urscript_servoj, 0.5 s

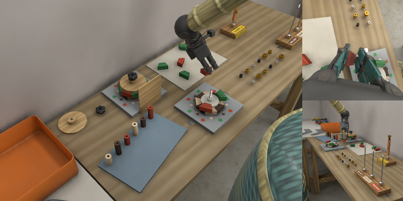R joints 129 -2 33 95 -58 -68 -32, 747 -38 116, 5 -50 -87, -100 -9 -1, 25. Torso joints 586. Camera -131 351 865, 69 -11 -71, -18 -98 -2
servoj([2.2581, -0.0348, 0.5728, 1.6601, -1.0069, -1.1873, -0.5506])
rq_move(198)
set_torso([0.586])

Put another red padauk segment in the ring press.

servoj([2.2748, -0.0318, 0.5625, 1.6759, -0.8108, -1.2617, -0.2882])
rq_move(211)
